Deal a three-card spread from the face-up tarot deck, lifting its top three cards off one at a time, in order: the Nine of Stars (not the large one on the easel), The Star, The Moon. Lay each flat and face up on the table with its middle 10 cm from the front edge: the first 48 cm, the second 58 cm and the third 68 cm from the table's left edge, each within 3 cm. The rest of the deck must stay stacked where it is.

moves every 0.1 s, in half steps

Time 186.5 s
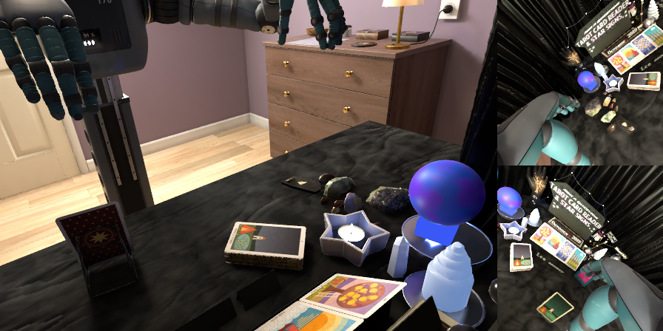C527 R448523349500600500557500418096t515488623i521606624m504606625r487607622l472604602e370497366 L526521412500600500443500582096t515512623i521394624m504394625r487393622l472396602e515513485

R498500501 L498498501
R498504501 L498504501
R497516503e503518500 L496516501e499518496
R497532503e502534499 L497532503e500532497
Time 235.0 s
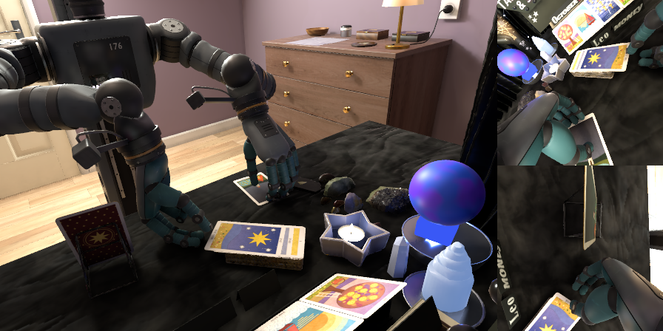C527 R476580354577562483440579513015t515532624i524562625m506562626r490540566l479539560e392530369 L503583388492599511443486581039t515481624i521426625m504426625r488425622l472423609e506552465

R520498499 L508442509
R517498499 L514438522i500499500
R517498499 L526436543
R514498498t500503500i500498500m500496500 L535438562
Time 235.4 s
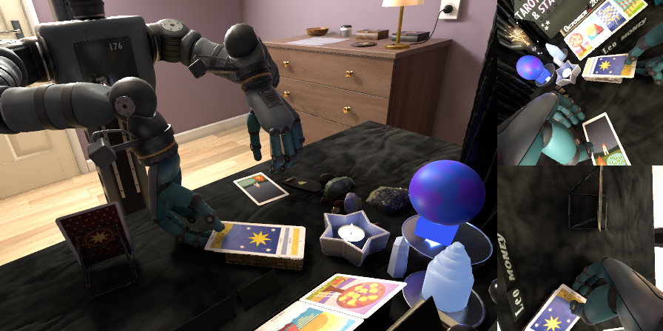C527 R481580353577562483440579514015t515532624i524562625m506562626r490540566l479539560e397530371 L505571391492599511443486581040t515481624i521426625m504426625r488425622l472423609e509547467

R507498499t500505500i500495500m500494500 L538440570
Rt500505500m500494500 L540444571
Rt500505500i500495500m500494500 L541448573
Rt500505500i500495500m500494500 L542452574e516462562
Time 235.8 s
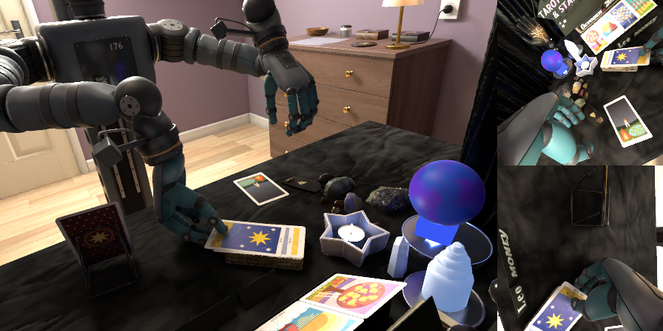C527 R483580353577562483440579513005t515536625i524557625m506556626r490540566l479539560e398530371 L515558406492599511443487581040t515481624i521426625m504426625r488425622l472423609e514541479

Rt500505500i500495500m500495499 L543458576e513460571
Rt500502499i500499500m500498499 L544464580
Rt500505498i499499499m500498498r500501499l500500498 L543468579
Rr500500498 L539472574
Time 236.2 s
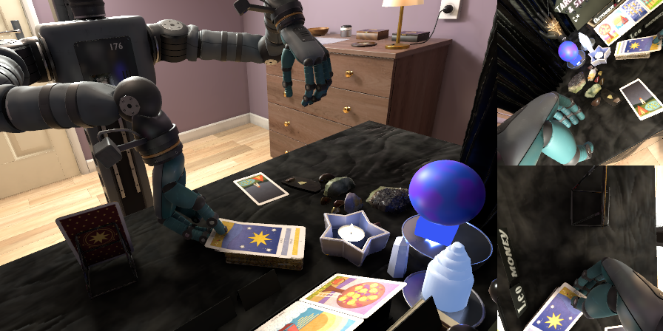C527 R483580353577562483440579513000t515539625i524554625m506553626r490540566l479539559e398530371 L526548425492599511443487581040t515481624i521426625m504426625r488425622l472423609e515534496

Rt500506498i500497499m500496498r500500497l500500497 L532476559
R497500503500502500500m500496499r500500497 L522482542
L510492521
R497500500r500501498l500501498 L501498507
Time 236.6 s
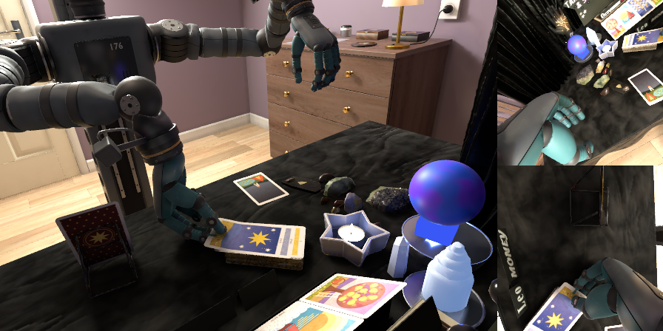C527 R483580353577562482440579514000t515539624i524553625m506552626r490540562l479539557e398530371 L532545435492599511443486581040t515481624i521426625m504426625r488425622l472423609e514531504

R497500500
hold
R497498503
R493488501499500496500
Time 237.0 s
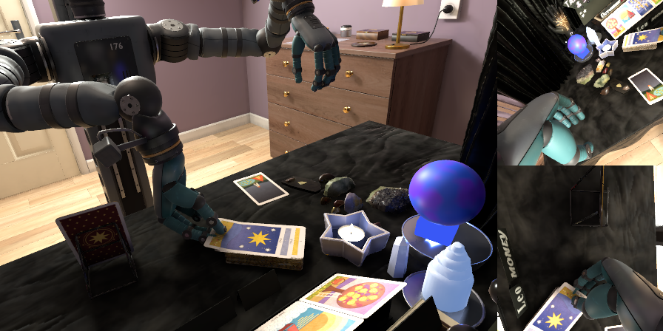C527 R483580353577561482440579514000t515539624i524553625m507552626r491541561l479540555e398530371 L532545435492599511443486581040t515481624i521426625m504426625r488425622l472423609e514531504

R490476501498500491500
R493466501497500487500
R501460502496500485500
R512456498497500487500
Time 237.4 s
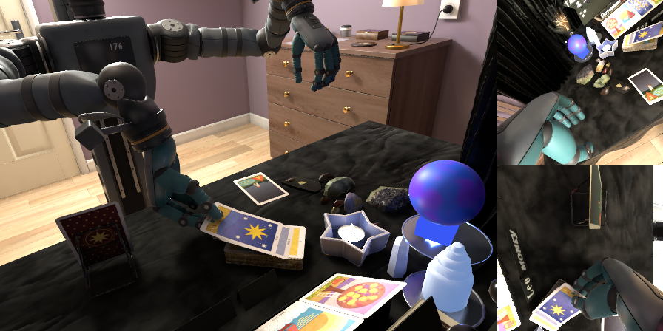C527 R483572353582553480448585512000t515540624i524553625m506552626r491541561l479540555e393528369 L532545435492599511443486581040t515481624i521426625m504426625r488425622l472423609e514531504

R519452497498500488500t501505499
R516450497
R507452499
R500470500
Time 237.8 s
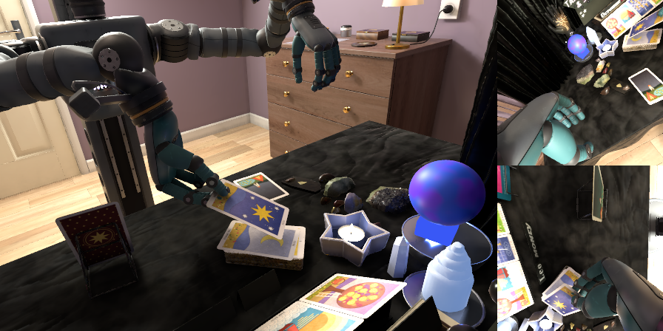C527 R486562352584550480451587511000t515540624i524553625m506552626r491541561l479540555e395524370 L532545435492599511443486581040t515481624i521426625m504426625r488425622l472423609e514531504

R498490501
hold
hold
R491502523500512500500
R485504547501524502500
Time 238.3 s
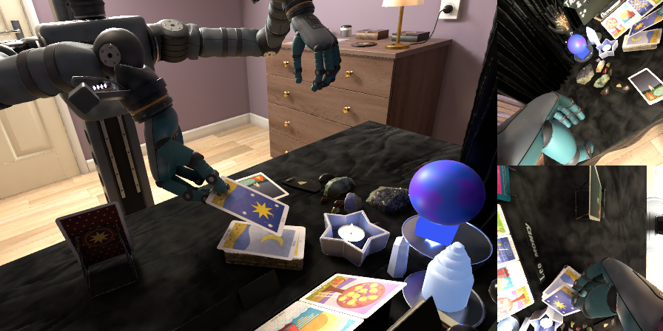C527 R486561352584550479451586512000t515540624i524553625m506552626r491541561l479540555e395523370 L532545435492599511443486581040t515481624i521426625m504426625r488425622l472423609e514531504

R482504560503532503500
R482506562503536503500
R483506564503536503500
R483506564503536503500
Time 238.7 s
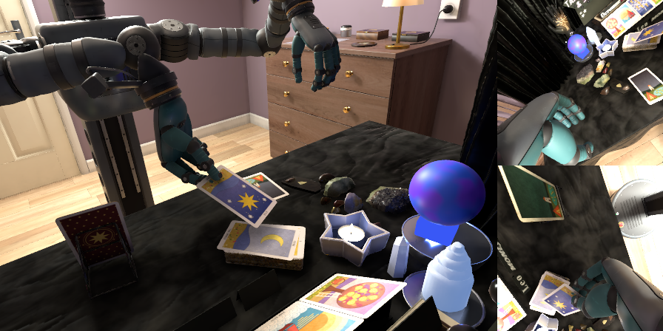C527 R482563367574553458455585526000t515540624i524553625m506552626r491541561l479540555e397522371 L532545435492599511443486581040t515481624i521426625m504426625r488425622l472423609e514531504

R483506564503536503500
R482506565504536505500
R483506564504536505500
R485508560503536503500
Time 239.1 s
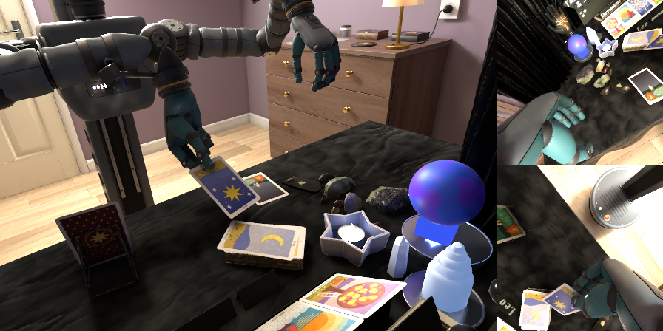C527 R479564378560555443460583538000t515540624i524553625m506552626r491541561l479540555e405522374 L532545435492599511443486581040t515481624i521426625m504426625r488425622l472423609e514531504

R486522549501530502500
R490538535504522502500
R490542522507512505500
R490540513510504505500
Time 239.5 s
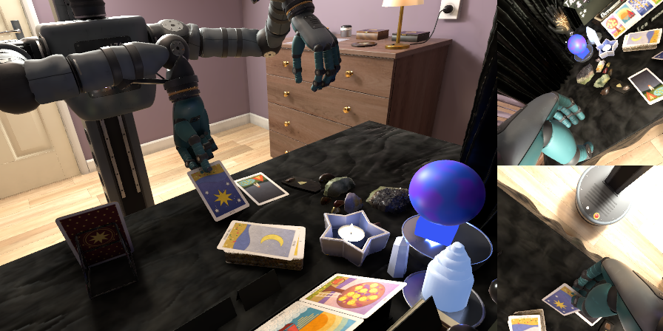C527 R476571388546559433466581548000t515540624i524553625m506552626r491541561l479540555e410525377 L532545435492599511443486581040t515481624i521426625m504426625r488425622l472423609e514531504

R489536512510500505500
R489530512508498506500
R490526513505498503500
R491522511t501504499i499499500
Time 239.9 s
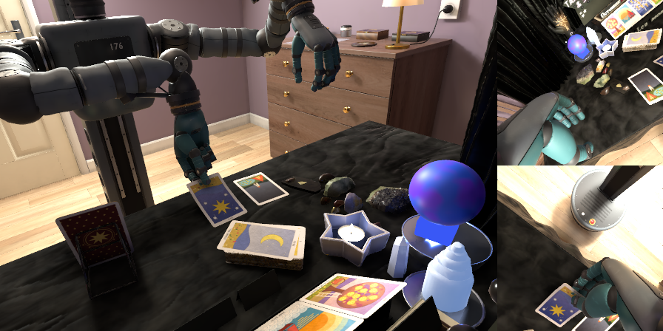C527 R474579391544564437463577552000t515540624i524553625m506552626r491541561l479540555e410529378 L532545435492599511443486581040t515481624i521426625m504426625r488425622l472423609e514531504

R494512505t500501500i500499500m500499500
Rt500499500i500500499m500501500
Rt500499500i500501500m500501500
Rt500498500i500503500m500502500
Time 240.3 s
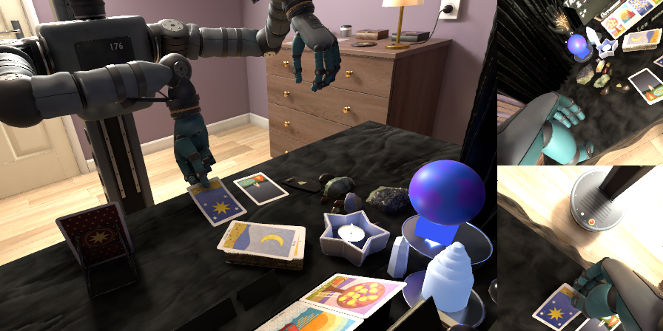C527 R474581391544564437463577553000t515538625i524554625m507553626r491541561l479540555e410530378 L532545435492599511443486581040t515481624i521426625m504426625r488425622l472423609e514531504

Rt500498500i500503500m500503500
Rt500496500i500503500m500504500
Rt500498499m500505499r500500502l500500502
Ri500502500m500503499l500499503
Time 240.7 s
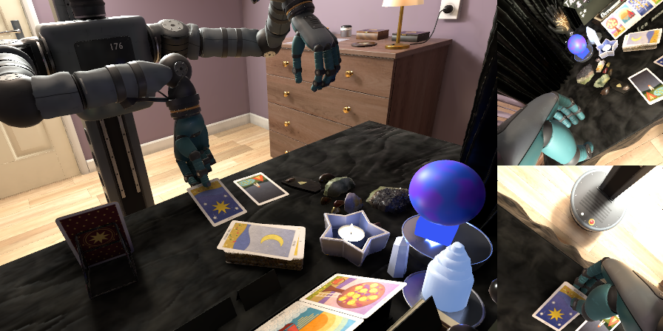C527 R474581391544564437463577553007t515535624i524557625m507557626r491541561l479540555e410530378 L532545435492599511443486581040t515481624i521426625m504426625r488425622l472423609e514531504

Rr499500503
Rl500499502
Rr500500502
Rr500500502l501500501
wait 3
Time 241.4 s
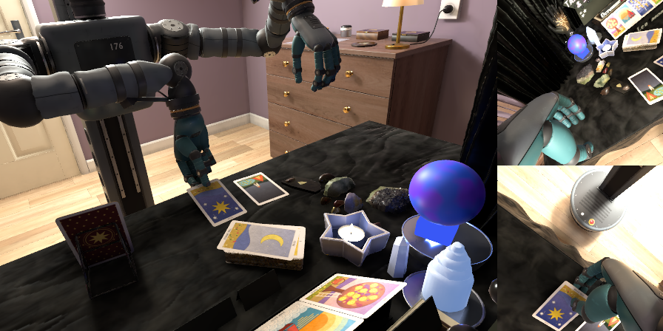C527 R474581391544564437463577553008t515536624i524558625m507559625r490540566l479539559e410530378 L532545435492599511443486581040t515481624i521426625m504426625r488425622l472423609e514531504

hold
R497500500
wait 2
R491500508
R485500516
R483498520
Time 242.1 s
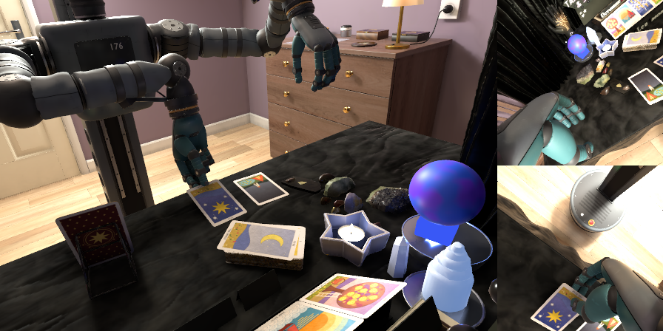C527 R473581393544564437463577553008t515536624i524558625m507559625r490540566l479539559e409530377 L532545435492599511443486581040t515481624i521426625m504426625r488425622l472423609e514531504

R483496520
R483490523
R481480524
R486468517
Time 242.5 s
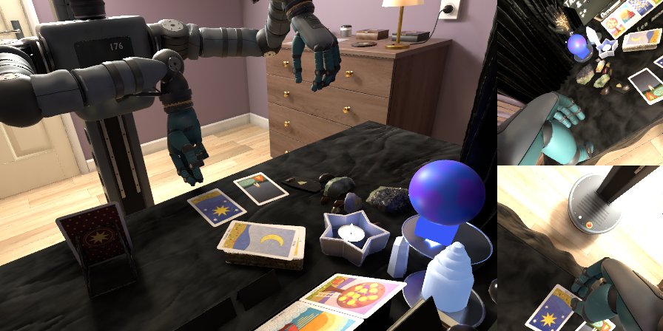C527 R469578398544564437463577552008t515536624i524558625m507559625r490540566l479539559e409530377 L532545435492599511443486581040t515481624i521426625m504426625r488425622l472423609e514531504

R491462511
R494474505
R497490503
hold
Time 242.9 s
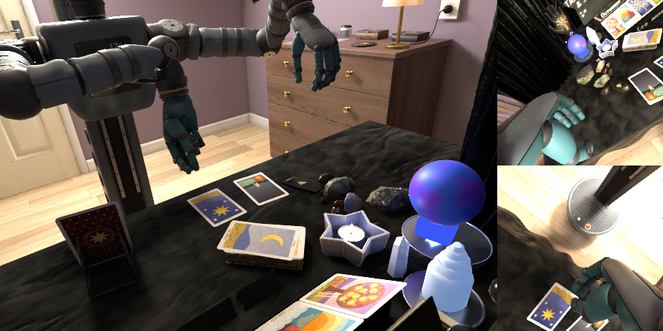C527 R468573399544564437463577553008t515536624i524558625m507559625r490540566l479539559e410527377 L532545435492599511443486581040t515481624i521426625m504426625r488425622l472423609e514531504

hold
R499472498498500501500
R500448497498494504500t500496500i500504500m500504500e505458503 Le500504497
R505450488493478514500t500490500i500510500m500509500e511438509
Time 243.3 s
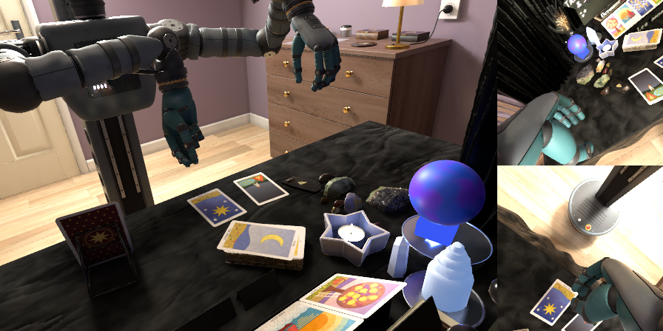C527 R468569399544564437462577552008t515535624i524559625m507559625r490540566l479539559e410522378 L532545435492599511443486581040t515481624i521426625m504426625r488425622l472423609e514531503

R512464477485462523500t500485500i500514500m500514500e512436514
R515478471484456527500t500483500i500516500m500516500
R517488470483452530500t500483500i500517500m500517500e521468522
R517492470482452531500t500488500m500512500e519466523
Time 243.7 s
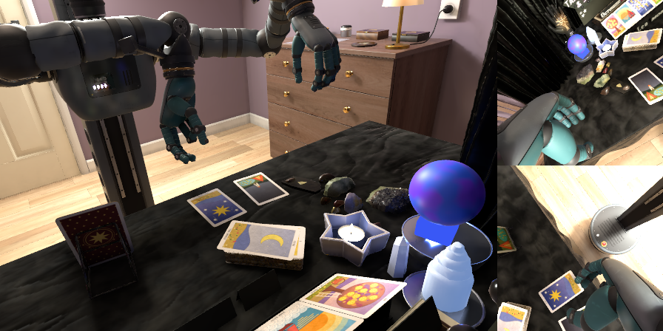C527 R472562393550567445434570526048t515515624i524579625m507579625r490540566l479539559e413512381 L532545435492599511443486581040t515481624i521426625m504426625r488425622l472423609e514531503

R517492470482452531500e518476521
R517492470483452530500e521496519
R517494470483452530500
R515494471482450531500
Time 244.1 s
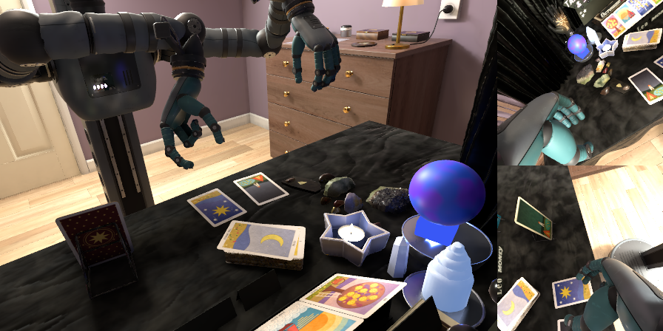C527 R477561387552573455416553490061t515509624i524585625m507585625r490540566l479539559e417508385 L532545435492599511443486581040t515481624i521426625m504426625r488425622l472423609e514531503

R518492472481450530500
R518492472483452530500e513502512
R518494472483452530500e512510508
R516496473483452530500e511510507
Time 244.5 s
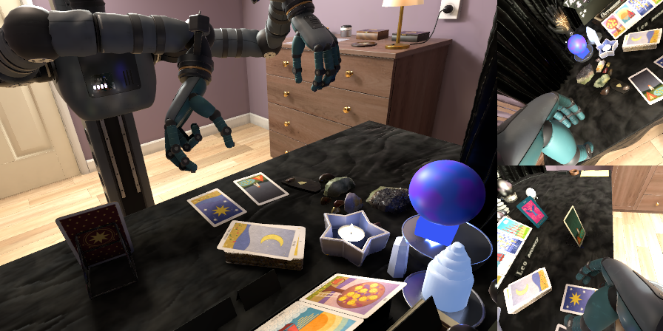C527 R481560380549580464417529452061t515509624i524585625m507585625r490540566l479539559e419508387 L532545435492599511443486581040t515481624i521426625m504426625r488425622l472423609e514531503

R516496473483452533500e510514505
R516496473483452533500e507518502
R516496473486452533500e506516500
R516498473486454533500e504520499
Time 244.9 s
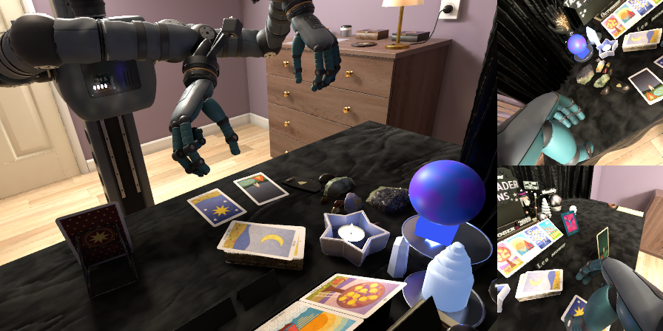C527 R485559374539587471436503423061t515509624i524585625m507585625r490540566l479539559e420511387 L532545435492599511443486581040t515481624i521426625m504426625r488425622l472423609e514531503

R516500476484454534500e506520500
R515502477486454536500e506518500
R515502477487454537500e506518500
R515504477487456537500e502522499
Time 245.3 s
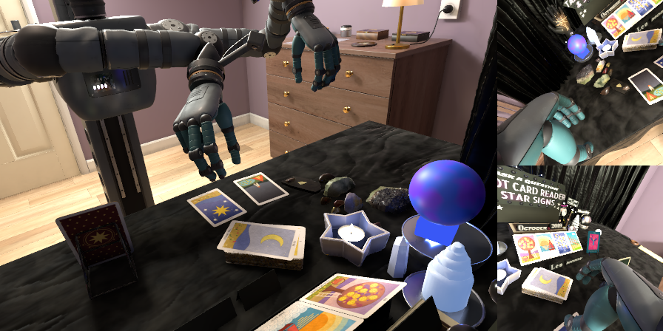C527 R489560369524593473469481407061t515509624i524585625m507585625r490540566l479539559e421514387 L532545435492599511443486581040t515481624i521426625m504426625r488425622l472423609e514531503

R516504479487456537500e503522500
R516506479487456537500e505510503
R514506480487456537500e504512502
R514506480485456539500e504516502
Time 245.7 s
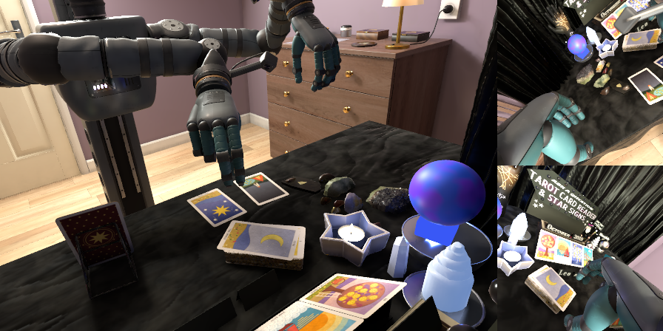C527 R492561364506595469509468406061t515509624i524585625m507585625r490540566l479539559e421517387 L532545435492599511443486581040t515481624i521426625m504426625r488425622l472423609e514531503

R514508480485456539500e504518502
R513508481487456537500e500508500
R512508480487456537500e503508500
R512506480487456537500e504514502 Le500496497
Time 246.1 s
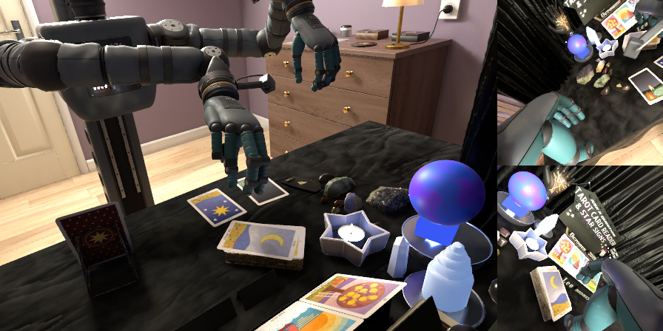C527 R495563359492591460544467416061t515509624i524585625m507585625r490540566l479539559e421519386 L532545435492599511443486581040t515481624i521426625m504426625r488425622l472423609e514532503

R513508481487458540500e504512505
R513508481485458539500e504512505
R511510482487456537500e500516500
R510512481488456539500
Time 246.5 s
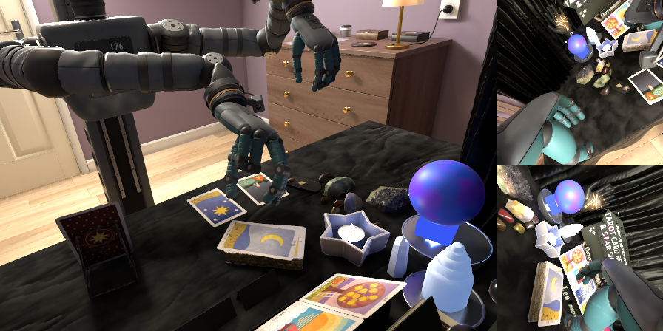C527 R498565354480581445579481442061t515509624i524585625m507585625r490540566l479539559e421522386 L532545435492599511443486581040t515481624i521426625m504426625r488425622l472423609e514531504

R512514480487458537500
R516522481489462533500
R518532484491468526500
R515536490494482515500
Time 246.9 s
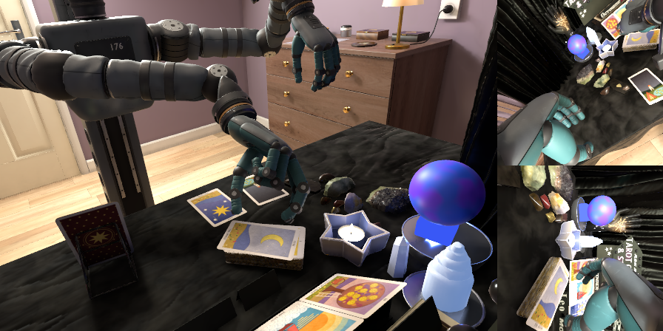C527 R502570349477570433595500468061t515509624i524585625m507585625r490540566l479539559e423524389 L532545435492599511443486581040t515481624i521426625m504426625r488425622l472423609e514531504

R510534497
R504520499500498500500
R498506501
hold
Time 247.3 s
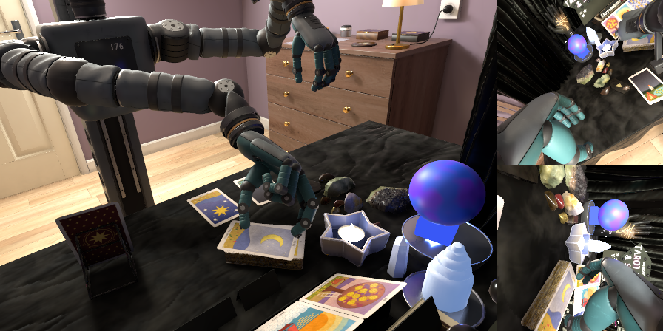C527 R504575348478569432596502471061t515509624i524585625m507585625r490540566l479539559e426527392 L532545435492599511443486581040t515481624i521426625m504426625r488425622l472423609e514531504

hold
hold
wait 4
R498502501
R500506500
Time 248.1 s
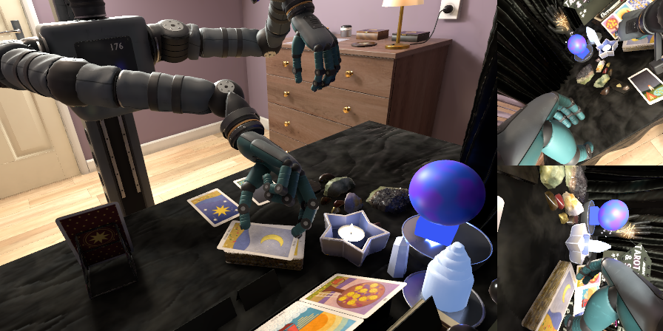C527 R505575348478569432596502471061t515509624i524585625m507585625r490540566l479539559e426527392 L532545435492599511443486581040t515481624i521426625m504426625r488425622l472423609e514531504

R498508501
hold
R496502501
R496500501
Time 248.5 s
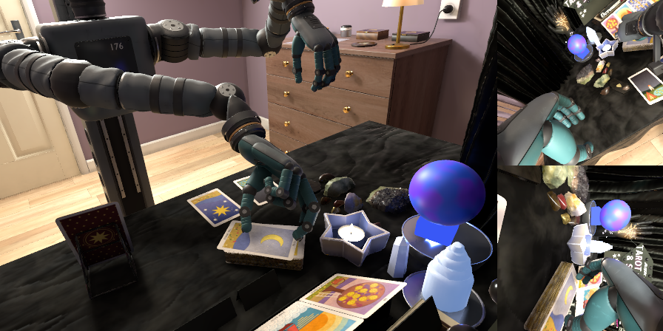C527 R505577348478569432596502471061t515509624i524585625m507585625r490540566l479539559e426528393 L532545435492599511443486581040t515481624i521426625m504426625r488425622l472423609e514531504

hold
hold
R496496501
hold
hold
R496500501
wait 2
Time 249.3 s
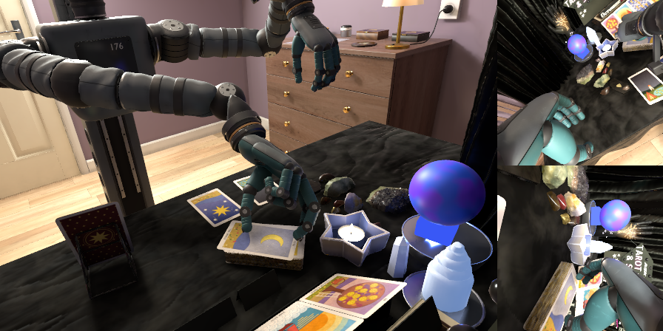C527 R505576348478569432596502471061t515509624i524585625m507585625r490540566l479539559e426528393 L532545435492599511443486581040t515481624i521426625m504426625r488425622l472423609e514531504

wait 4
R496500501
hold
hold
hold
Rt500507500i500494500m500495500
Rm500489500
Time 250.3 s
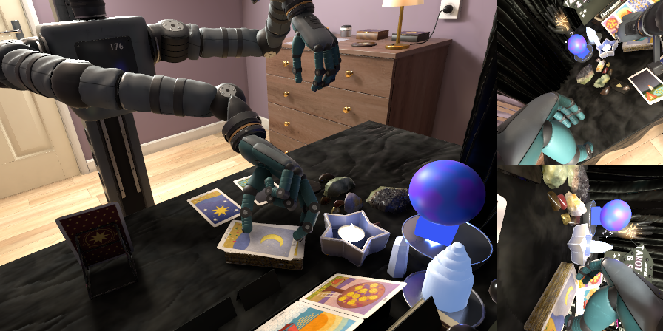C527 R505577348478569432596502471058t515510624i524583625m507584625r490540566l479539559e426528393 L532545435492599511443486581040t515481624i521426625m504426625r488425622l472423609e514531504

Rt500506500i500494500m500495500
Rt500504500i500495500m500495500
Rt500503500i500495500
Rt500503500
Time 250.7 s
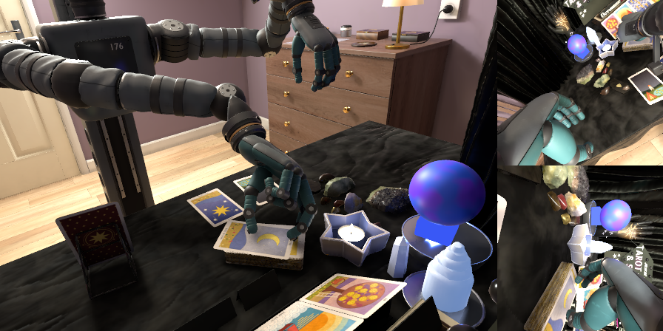C527 R505577348478569432596502471043t515517624i524576625m507576625r490540566l479539559e426528393 L532545435492599511443486581040t515481624i521426625m504426625r488425622l472423609e514531504

Rt500503500m500498500r500500499
Rt500504500m500498500r500500497l500500498
Ri499498500m500498500
Rt500499500i499500500m500501500r500500502l500500501
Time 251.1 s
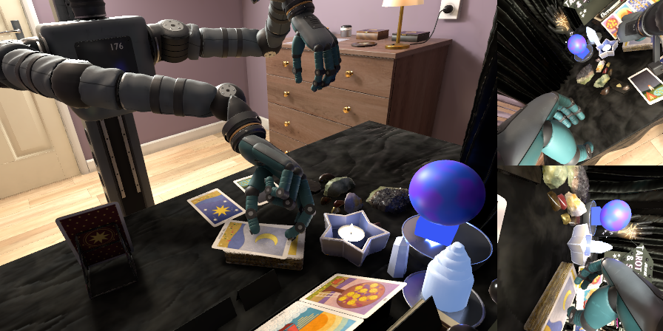C527 R505577348478569432596502471037t515521624i524574625m507573625r490540563l479539557e426528393 L532545435492599511443486581040t515481624i521426625m504426625r488425622l472423609e514531504

Ri500501500r500500502
Rr500500502
hold
R491490502500504497500t500504500i500495500m500495500
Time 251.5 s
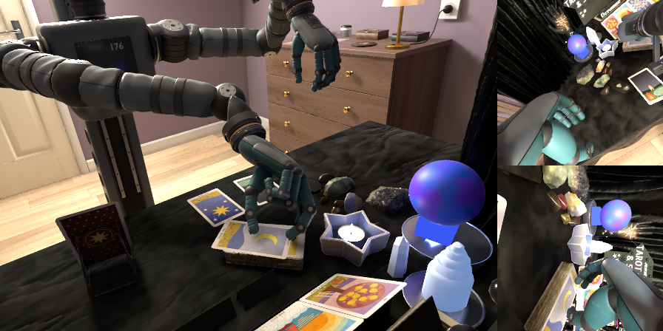C527 R505577348478570432596502471040t515519624i524574625m507574625r490540566l479539559e426528393 L532545435492599511443486581040t515481624i521426625m504426625r488425622l472423609e514531504

R485470504504510492500t500510500i500490500m500489500
R480460504510518481500t500511500i500489500m500489500
R477470504515530469500t500502500i500499500m500499500
R476482502520538462500t500503499i500499499m500499499r500500498l500500498
